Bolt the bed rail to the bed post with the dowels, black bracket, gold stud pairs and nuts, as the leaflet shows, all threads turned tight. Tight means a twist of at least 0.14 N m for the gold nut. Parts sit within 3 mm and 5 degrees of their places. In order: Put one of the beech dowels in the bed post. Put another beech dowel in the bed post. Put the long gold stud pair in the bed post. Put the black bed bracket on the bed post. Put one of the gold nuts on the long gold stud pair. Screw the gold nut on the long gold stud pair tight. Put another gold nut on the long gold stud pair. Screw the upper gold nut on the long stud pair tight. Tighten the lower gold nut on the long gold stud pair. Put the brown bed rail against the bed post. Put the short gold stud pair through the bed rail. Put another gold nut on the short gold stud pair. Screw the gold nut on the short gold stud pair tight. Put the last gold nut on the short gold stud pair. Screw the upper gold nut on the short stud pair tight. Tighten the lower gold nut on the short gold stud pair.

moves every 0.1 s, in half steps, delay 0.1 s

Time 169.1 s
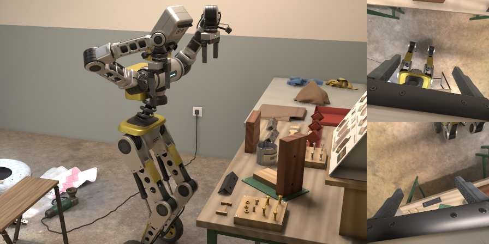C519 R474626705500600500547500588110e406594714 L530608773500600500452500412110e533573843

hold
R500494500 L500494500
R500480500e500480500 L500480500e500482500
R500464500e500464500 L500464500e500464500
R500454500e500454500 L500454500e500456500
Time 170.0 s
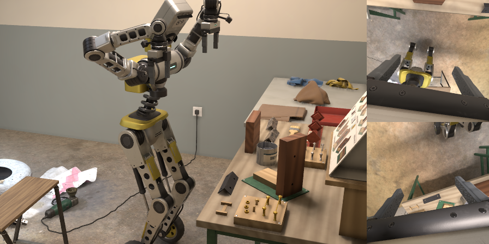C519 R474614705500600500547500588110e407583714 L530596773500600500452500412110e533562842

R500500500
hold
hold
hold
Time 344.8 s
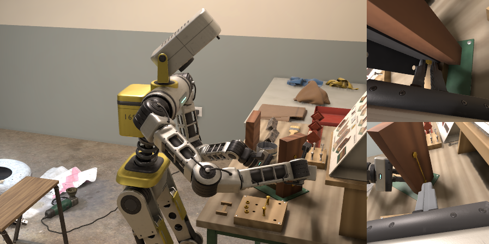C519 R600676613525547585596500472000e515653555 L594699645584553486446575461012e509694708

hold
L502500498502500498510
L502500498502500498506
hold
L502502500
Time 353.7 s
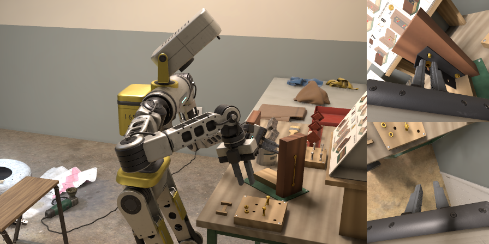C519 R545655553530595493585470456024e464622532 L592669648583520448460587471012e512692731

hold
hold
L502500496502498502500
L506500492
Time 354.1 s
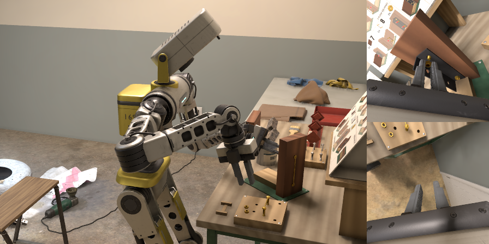C519 R545655553530595493585470456024e464622532 L592669647583520448460587471012e513692730

L506500490504498500500
L506500490508498494500
L504500494519498475500
L504500498530500457500
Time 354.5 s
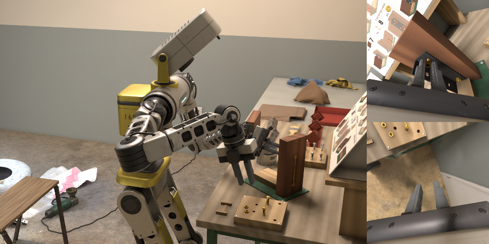C519 R545655553530595493585470456024e464622532 L593669645584520450463589474012e514692727

L502500500540500444500
L502498500545500438500
L502498500547500434500
L502498500545502436500
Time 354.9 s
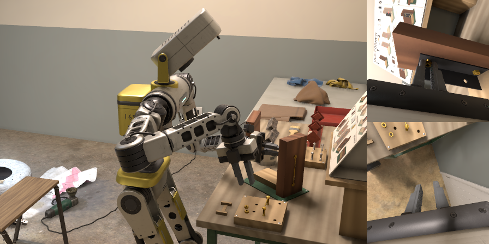C519 R545655553530595493585470456024e464622532 L593669645588497453505600504012e511692730

L500500500540502446500
L498500502530500461500
L496500504517500479500
L496500506
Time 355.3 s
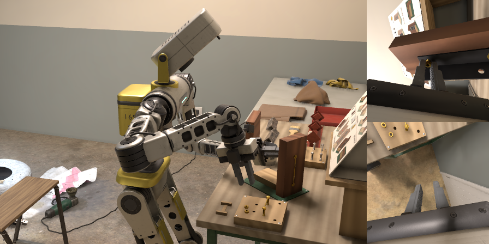C519 R545655553530595493585470456024e464622532 L593669645584479449539588528012e508692732

hold
L496500506500498500500
hold
hold
L498500502500502500500
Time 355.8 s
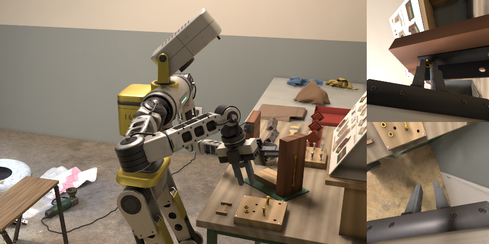C519 R545655553529595493585470456024e464622532 L593669645583479449540587530012e508692733

L500498500500502502500
L500498500500502502500
hold
hold
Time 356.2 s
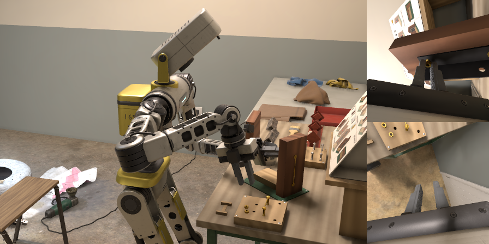C519 R545655553530595493585470456024e464622532 L593669645583480448540587529012e509692733

L500498500496500504510
L498498498479500527506
L496500496460500556500
L496502496447500578500
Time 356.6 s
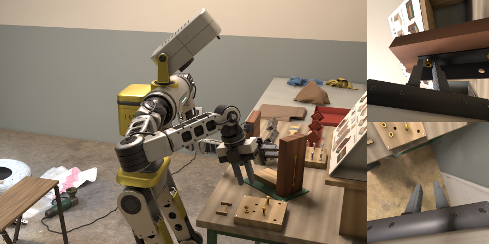C519 R545655553530595493585470456024e464622532 L593669645584483449533591523018e509692733

L498500498440500589500
L500502500443500584500
L504504502453500568500
L504502502472500539500
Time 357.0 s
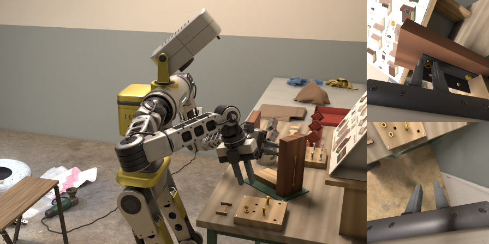C519 R545655553530595493585470456024e464622532 L593669644585513450475595483018e513692729

L502500500494500510491
L500500500519500473500
L502500502540500442500
L502498502555500422496
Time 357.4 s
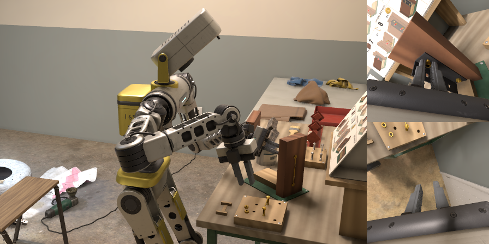C519 R545655553530595493585470456024e464622532 L593669645584518449466591476012e514692728

L502498502562500411496
L500496502559500417500
L500498500549500434500
L500498500530500461500
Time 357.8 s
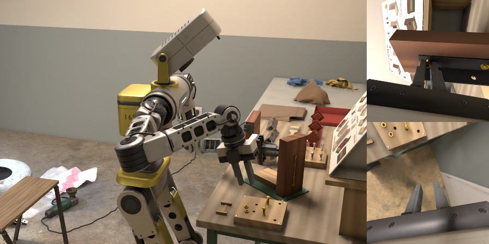C519 R545655553530595493585470456024e464622532 L593669645586487450525595517012e508692731

L498498500508500492510
L498498500481500527506
L496502498460498556500
L496502496445498578500
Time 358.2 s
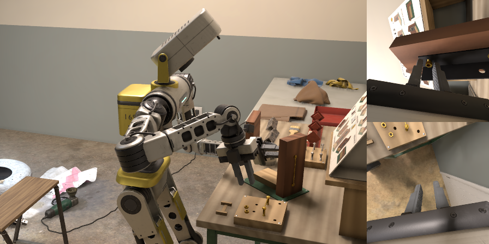C519 R545655553530595493585470456024e464622532 L593669645584483449533591524019e507693731

L496500496440500589500
L500502498443502582500
L504504502453500568500
L504504502472500541500
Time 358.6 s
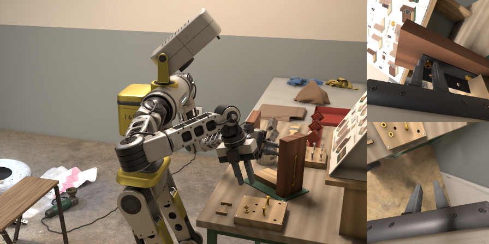C519 R545655553530595493585470456024e464622532 L593669644586513450475595483018e511693727

L502500500492500510491
L502500502519500473500
L500500502540500442500
L502498502555500422496
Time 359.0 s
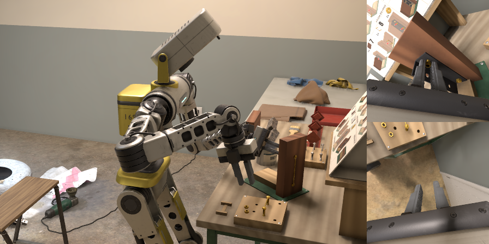C519 R545655553530595493585470456024e464622532 L593669645584518449466591476012e512692727

L502498502562500411500e481498525
L500496502561502417496
L500496500549502432500
L500498500528500461500
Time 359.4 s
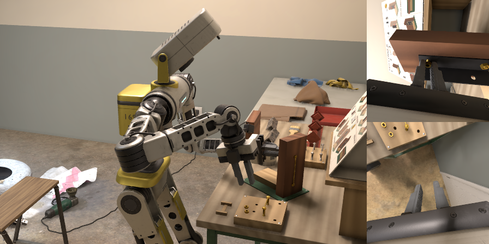C519 R545655553530595493585470456024e464621532 L593669645585487450524595517012e507692731

L500498500508498490510
L498498500483498525506
L496498498462500554500
L496502496447500576500
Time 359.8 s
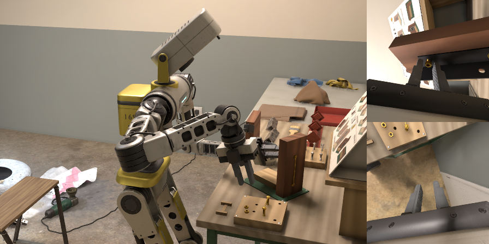C519 R545655553530595493585470456024e464621532 L593669645584483449533591524018e506693730

L496502496440500589500
L500502498441500585500
L504502502451500570500
L502502502472500541500
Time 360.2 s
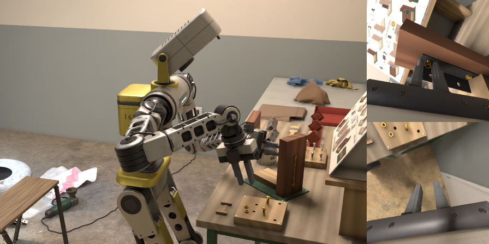C519 R545655553530595493585470456024e464621532 L593669644586513450476596483018e511693727

L500500500493502512491
L502502500521500471500
L502500500541500438500
L502500500536500450496
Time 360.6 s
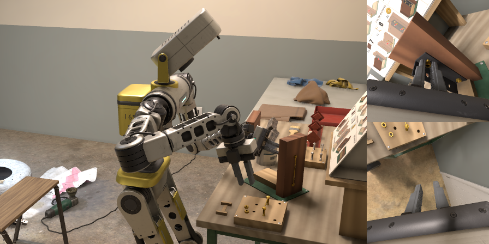C519 R545655553530595493585470456024e464622532 L593669645584517449467591477012e512693726

L502500500515502479496
hold
hold
hold
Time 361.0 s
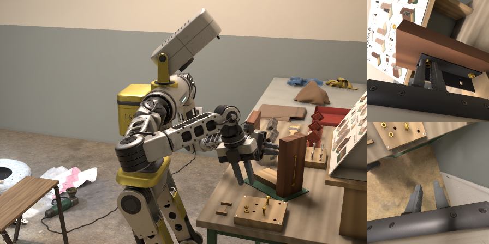C519 R545655553530595493585470456024e464621532 L593669645586506450488599492012e510692729

hold
L504500500521498471500
L504498502542498440500
L504498502551500428500
L504496502549500432500
